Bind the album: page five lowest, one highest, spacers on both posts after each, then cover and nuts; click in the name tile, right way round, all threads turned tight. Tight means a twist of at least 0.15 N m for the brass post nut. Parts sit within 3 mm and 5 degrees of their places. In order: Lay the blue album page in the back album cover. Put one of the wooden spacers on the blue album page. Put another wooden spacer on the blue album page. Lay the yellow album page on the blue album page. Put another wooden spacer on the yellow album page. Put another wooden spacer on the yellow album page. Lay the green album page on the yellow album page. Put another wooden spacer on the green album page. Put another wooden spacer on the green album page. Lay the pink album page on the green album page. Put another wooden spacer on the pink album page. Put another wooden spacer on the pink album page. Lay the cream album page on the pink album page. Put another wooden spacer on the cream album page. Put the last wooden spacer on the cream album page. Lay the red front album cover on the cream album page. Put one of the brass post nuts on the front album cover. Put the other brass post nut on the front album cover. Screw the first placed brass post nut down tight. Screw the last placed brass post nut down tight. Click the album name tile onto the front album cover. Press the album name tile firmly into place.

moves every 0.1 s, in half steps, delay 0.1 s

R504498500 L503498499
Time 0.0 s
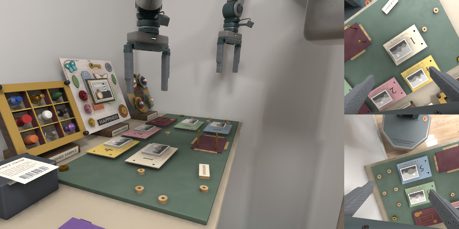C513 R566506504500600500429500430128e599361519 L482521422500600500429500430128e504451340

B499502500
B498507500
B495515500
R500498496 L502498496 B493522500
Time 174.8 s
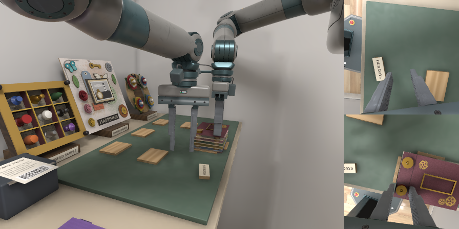C513 R542555424500600500518500598034e564453497 L509557387500600500401500512041e464472317

R503498499500346500500e458428473
R503498499500354500500
R503498499500394500500
R503498499500438500500
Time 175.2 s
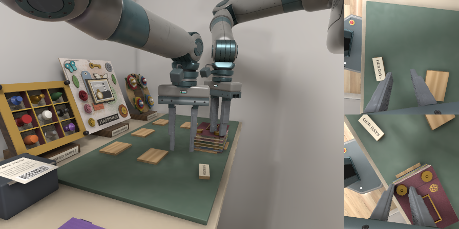C513 R542555424500600500439500580034e558442493 L509557387500600500401500512041e464472317

hold
hold
hold
hold
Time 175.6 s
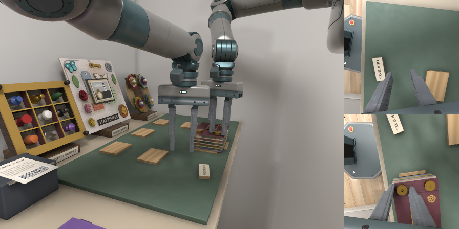C513 R542555424500600500420500561034e555439491 L509557387500600500401500512041e464472317

R501498498500546500480
R501498498500594500500
R503500499500632500500
R503500499500646500500
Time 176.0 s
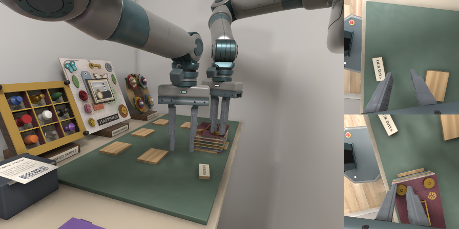C513 R542555424500600500433500574023e557441492 L509557387500600500401500512041e464472317

R503500499500650500500
R502500501500652500500
R502500501500654500500
R502500501500654500500
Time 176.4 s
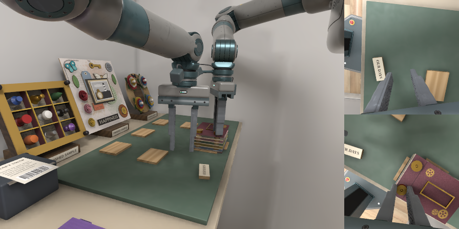C513 R542555424500600500507500600023e563451496 L509557387500600500401500512041e464472317

R504500502500654500500
R504500502500654500500
R504500502500654500500
R504500502500654500500e535554507
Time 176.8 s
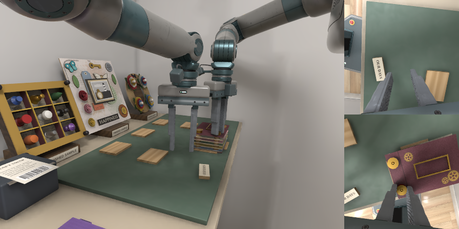C513 R541555423500600500579500562023e569461499 L509557387500600501401500512041e464472317

R504500502502654501500
R504500502503652499500
R505500503501652498500
R505500503500654500500
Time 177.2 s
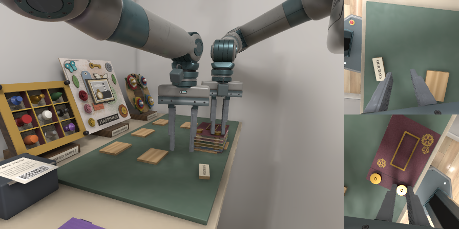C513 R541555423500600500600500493023e574470499 L509557387500600500401500512041e464472317

R505500503500654500500
R505500503501654498500e529554493
R505502503501654498500
R506502501501654498500
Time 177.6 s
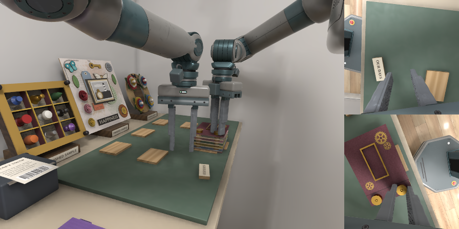C513 R541555423499600500553500415023e580480499 L509557387500600500401500512041e464472317

R506502501501652498500
R506500501500652500500e531554485
R506500501500652500500
R506500501500654500500
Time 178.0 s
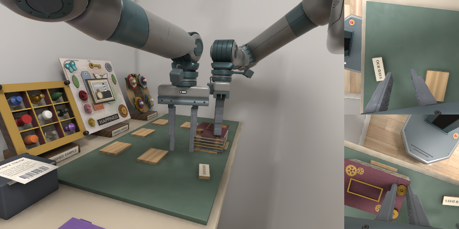C513 R541555424500600500473500404023e584489496 L509557387500600500401500512041e464472317

R506502501498654499500e530556478
R504502500498654499500
R504502500498654499500
R504500500500638500512
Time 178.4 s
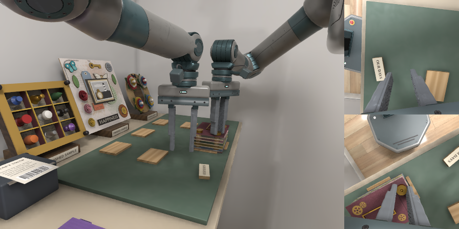C513 R541555424500600500410500456023e589498493 L509557387500600500401500512041e464472317

R504500500500560500500e511520488
R504500497500470500500
R501498498500400500500
R501498498500366500500
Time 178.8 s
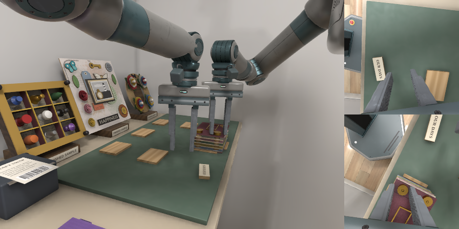C513 R542556424500600500400500499035e592503490 L509556387500600500401500512041e464472317

R501498498500352500500e469438529
R501498498500348500500
R501498498500346500500
R501498498500348500500
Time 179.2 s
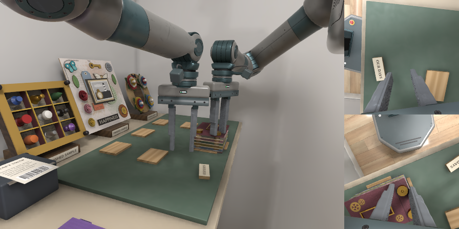C513 R542556424500600500428500431035e587494495 L509557387500600500401500512041e464472317

R503498499500348500500e469440520
R503498499500348500500
R503498499500346500500
R501498498500346500500
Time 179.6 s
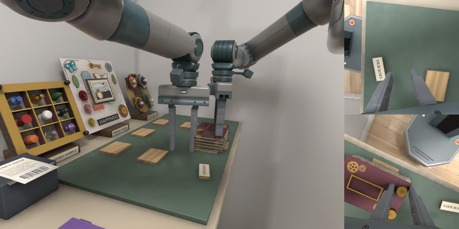C513 R542556424500600500493500400035e583485498 L509557387500600500401500512041e464472317

R501498498500346500500
R501498498500348500500e467438507
R500498500500348500500
R502498501500348500500
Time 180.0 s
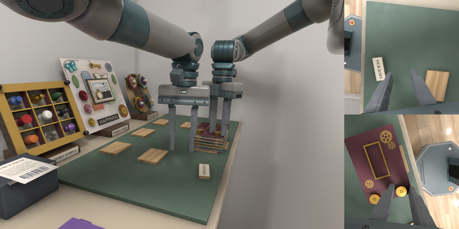C513 R542556424500600500576500436035e578476499 L509557387500600500401500512041e464472317

R503498499500346500500
R503498499500346500500
R503498499500346500500
R501498498500348500500e463436494
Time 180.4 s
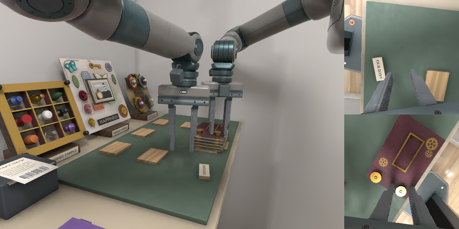C513 R542556424500600500599500514035e573467499 L509557387500600500401500512041e464472317

R501498498500348500500
R501498498500346500500
R503498499500346500500
R503498499500346500500
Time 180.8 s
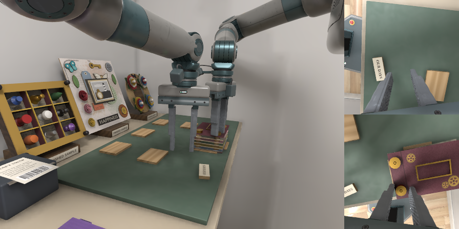C513 R542556424500600500565500576035e567457498 L509557387500600500401500512041e464472317

R503498499500348500500
R503498499500348500500
R503498499500348500500
R501498498500354500500
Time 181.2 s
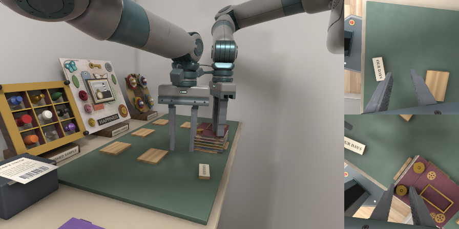C513 R542556424500600500476500597035e561448495 L509557387500600500401500512041e464472317

R501498498500392500500
hold
R502498501
hold
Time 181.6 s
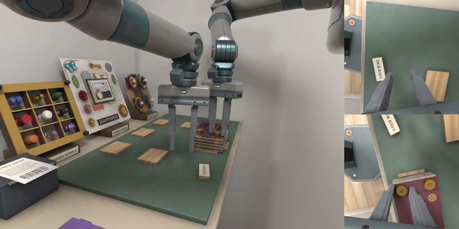C513 R542556424500600500423500563035e556440491 L509557387500600500401500512041e464472317

hold
R503498499
R503498499500508500480
R502498496500546500500
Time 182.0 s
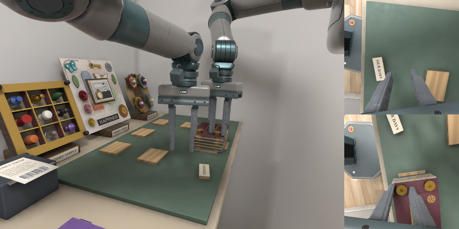C513 R542556424500600500420500561035e556439491 L509557387500600500401500512041e464472317

R502498496500590500500e540564531
R503498499500626500500
R504498500500644500500
R504498502500650500490
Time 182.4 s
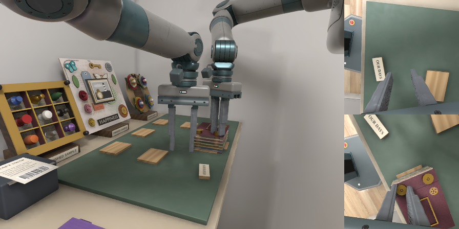C513 R541556423500600500448500585023e560446495 L509557387500600500401500512041e464472317

R502500501500652500500
R502500501500654500500
R502500501502654501500
R502500501502654501500
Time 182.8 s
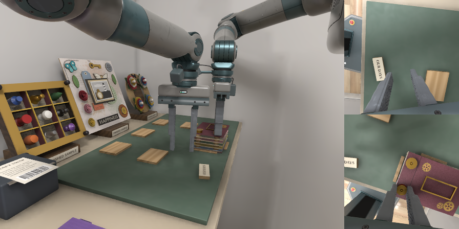C513 R542556424500600500527500596022e567457498 L509557387500600500401500512041e464472317

R504500502500654500500
R504498502500654500500
R504500502500654500500
R504500502500652500500
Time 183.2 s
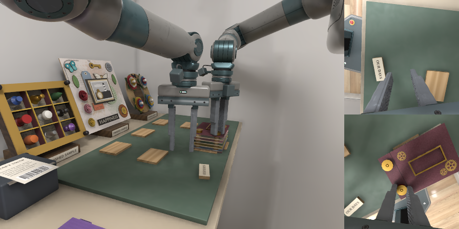C513 R541556423500600500590500544022e573467499 L509557387500600501401500512041e464472317

R505500503501652498500
R505500503501654498500e530552495
R505500503501654498500
R505502503501654498500
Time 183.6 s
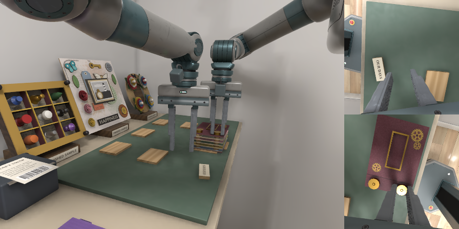C513 R541556423500600499593500463022e578477499 L509557387500600501401500512041e464472317

R505502503501650498500e526550489
R506502501501632498500e517534493
R506502501501612498500
R506500501501596498500
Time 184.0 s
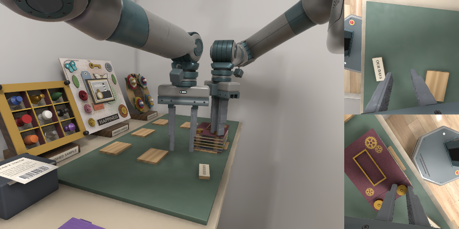C513 R541556423500600499537500407022e582484498 L509557387500600501401500512041e464472317

R506500501501590498500
R506500501501586498500
R506500501501586498500
R507500499501584498500
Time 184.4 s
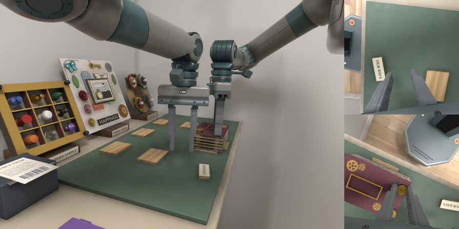C513 R541556424500600500486500401022e585489497 L509557387500600500401500512041e464472317

R507500499501584498500e515528490
R507500499501584498500
R507500499501582498500
R507500499501568498500
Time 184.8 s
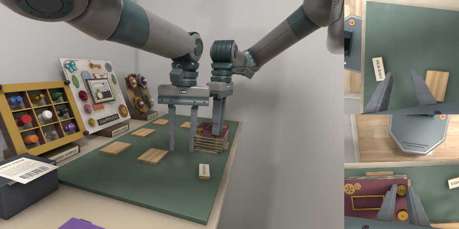C513 R541556424499600500443500418022e587494495 L509557387500600500401500512041e464472317

R505500498501552498500
R505500498500540500500
R503498499500494500500
hold
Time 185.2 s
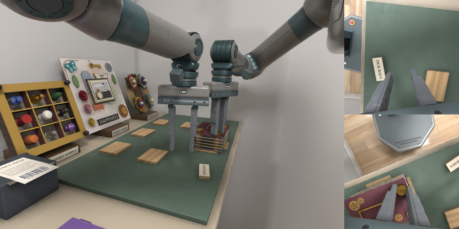C513 R541556424500600500420500440022e589497493 L509557387500600500401500512041e464472317

hold
hold
hold
R503498499500496500512
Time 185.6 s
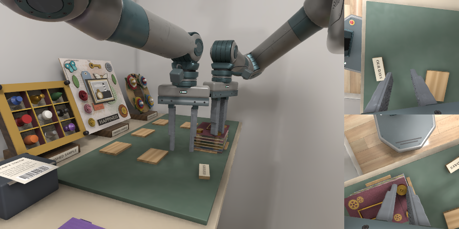C513 R541556424499600500424500436022e589497493 L509557387500600500401500512041e464472317

hold
hold
hold
hold
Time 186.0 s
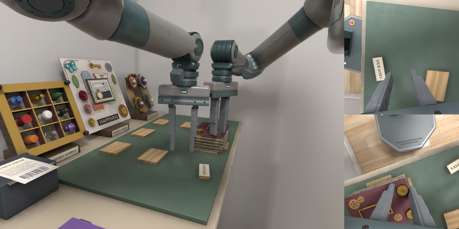C513 R541556424500600500424500435034e589497493 L509557387500600500401500512041e464472317

hold
hold
R502484501 L505490498
R498472508 L512486495
R485462537 L534496491
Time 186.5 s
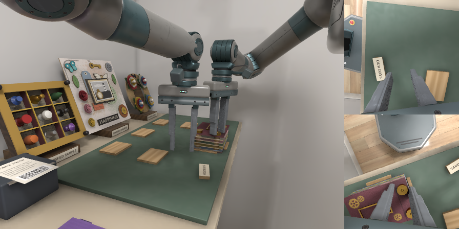C513 R541555424500600500425500434034e589497493 L509556387500600500401500512041e464472317

R471462571500500500516 L558516485
R459470603 L575538483
R451480621 L577548482
R448494631 L564546487
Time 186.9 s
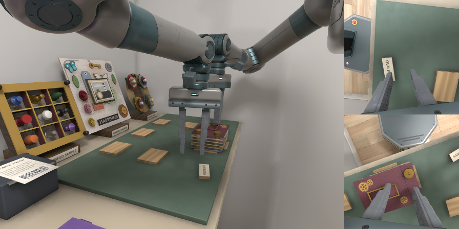C513 R537550433500600500425500434050e591491498 L516558385500600500401500512041e465476319

R446502635e535452537 L547536489
R446508635
R446512635502500501500
R445516634 L504502497
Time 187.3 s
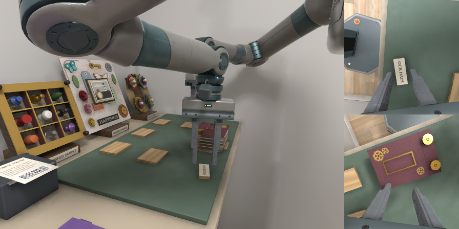C513 R528550456500600499425500434050e597483504 L525565384500600500401500512041e469483322

R445518632
R447520628
R452522620
R463520596
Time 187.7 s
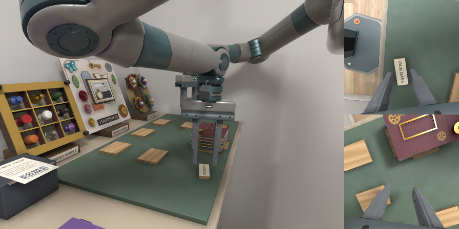C513 R519553477500600499425500434050e599480506 L525565384500600500401500512041e469483322

R473516567
R485508537
hold
hold
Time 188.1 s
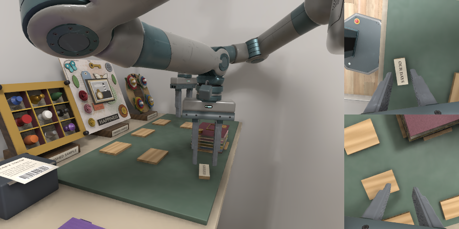C513 R515556488500600500425500434050e598479506 L525565384500600500401500512041e469483322

R500498500
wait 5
R500496496
hold
hold
hold
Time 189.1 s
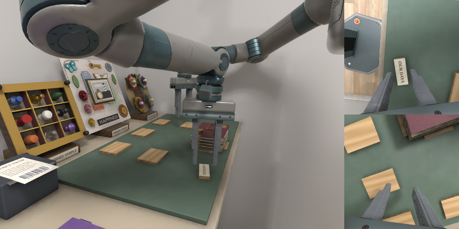C513 R514556489500600500425500434050e598479506 L525565384500600500401500512041e469483322

L503508495
L503516495
L504524493
L501526494
L500522496
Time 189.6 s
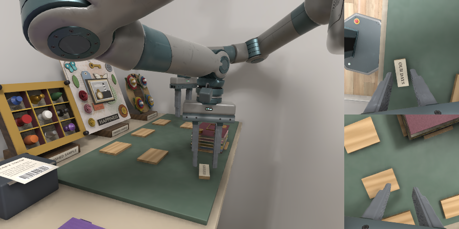C513 R514556489500600500425500434050e598479506 L525567383500600500401500512041e469485321

L501516498
hold
hold
L501500498
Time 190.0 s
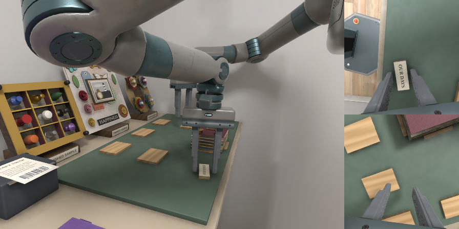C513 R514556489500600500425500434050e598479506 L525570383500600500401500512041e470486321

L501498498500500500479
hold
hold
hold
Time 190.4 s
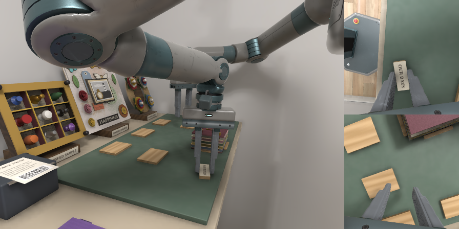C513 R514556489500600500425500434050e598479506 L525570383500600500401500512027e470486321

hold
L501500498500502500490
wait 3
L501484498
L502466501
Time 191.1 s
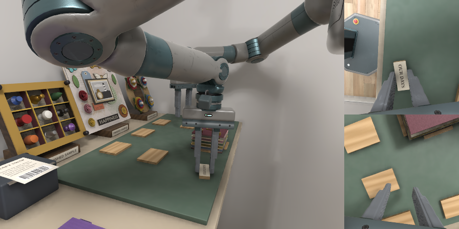C513 R514556489500600500425500434050e598479506 L525570383500600500401500512027e470486321

L505438516500502500500e490462531
L512420538500504500500e490452553
L520416569500508500500e499450588
L529426599500510500500e510456612
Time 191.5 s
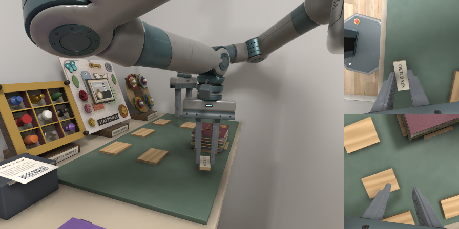C513 R514556489500600500425500434050e598479506 L526563385500600500401500513027e469482324

L533442620500514500500
L537454631500514500500
L538464636500514500500
R502498496 L539472639502514501500
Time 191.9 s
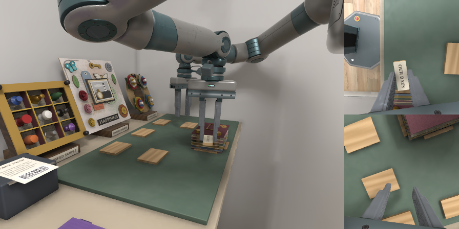C513 R514556489500600500425500434050e597479506 L530553403500600500402500520027e471476343

L539482639502514501500
L539488639503514499500
L537498635503514499500
L533508624503514499500
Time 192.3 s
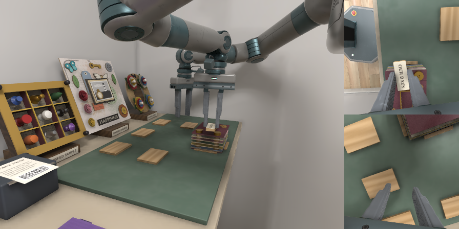C513 R514556489500600500425500434050e598479506 L535550422500600499403500526027e480474363

L528516596
L520520565502508501500
L509516534
hold
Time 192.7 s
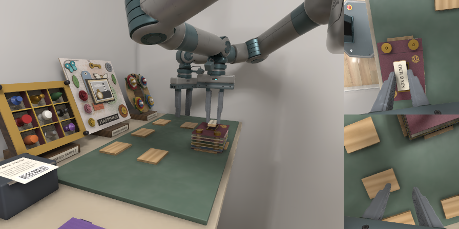C513 R515556489500600500425500434050e597479506 L541551443500600499406501533027e490474375

hold
hold
hold
L503502499502502501500
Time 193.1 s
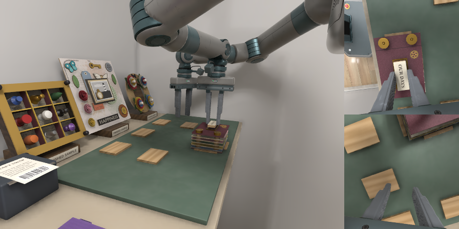C513 R514556489500600500425500434050e597479506 L541553445500600500406500534027e491475377

L501504498
L501504498
L501504498500502500500
L501504498
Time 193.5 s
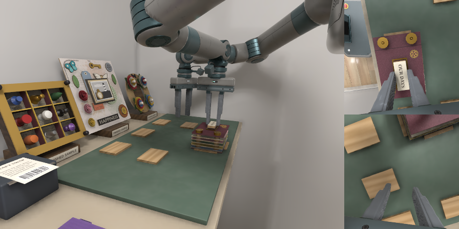C513 R514556489500600500425500434050e597479506 L541554445500600500406500535027e492475377

L501508498
L501510498
L500512496
L501512498
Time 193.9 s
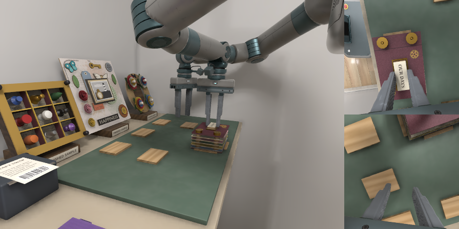C513 R514556489500600500425500434050e597479506 L541555445500600500407500536027e492476377

L499514497
L499516497
hold
hold
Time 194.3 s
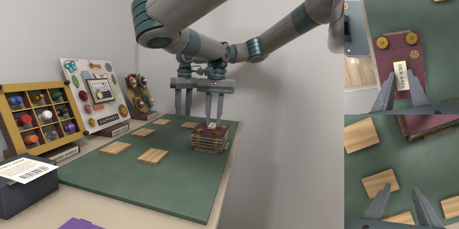C513 R515556489500600500425500434050e597479506 L541555445500600500407500536027e492476377

L501506498
L501498498500500500511e499494502
L501496498
hold
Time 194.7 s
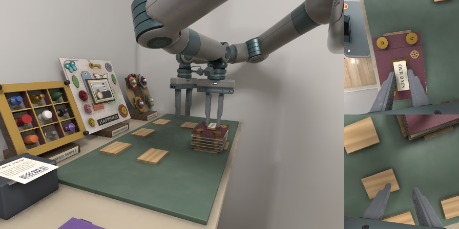C513 R514556489500600500425500434050e597479506 L541555445500600500407500536028e492476377

hold
L503492495
L502486496
L502478496
